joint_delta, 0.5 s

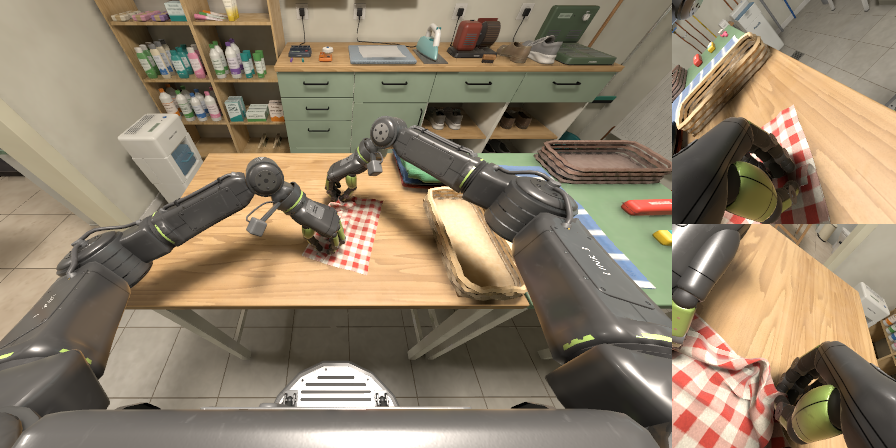R joints 79 19 -78 64 99 -65 -38, 571 -17 31, -3 -3 -100, 21 98 -3, 0, tips 16 47 118, 20 60 123, 5 58 122, -13 62 121, -28 64 109. L joints 62 33 -64 103 92 -73 -40, 409 30 20, 1 -3 -100, 19 98 -3, 10, tips 16 -37 122, 21 -62 125, 4 -64 125, -12 -61 121, -28 -63 110. Torso joints 315. Base. Head 0 50. Camera 100 0 479, 64 0 -77, 0 -100 0

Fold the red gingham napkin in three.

R500505501505500499501500t503517492i500485495m500494499r500495500l500495500 L503497498499498497504495t499500502i500505500m500505501r500503500l500503500 B500500500
